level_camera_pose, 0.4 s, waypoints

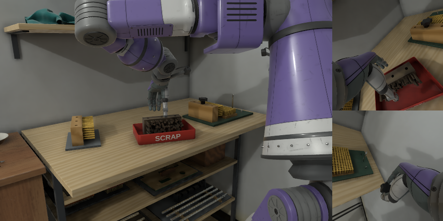R 462 201 1109, 0 100 0, 20 0 98, 18, tips 16 23 124, 15 68 125, 7 44 63, -10 42 56. L -23 255 960, 1 100 0, 32 -1 -95, 90, tips 15 5 124, 21 -99 126, 4 -100 126, -12 -99 122. Base. Camera 1158, 0 26 97, 100 1 0
R615550527500600500520500598018t500500500i500500500m500500500r500500500 L494564490501600500532499405090t500500500i500500500m500500500r500500500 B500500500

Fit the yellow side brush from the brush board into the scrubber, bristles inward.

R615550527500600500520500598003t502520495i503480494 L473560488500600500569499427096t500504500i500496499m500497500r500496500
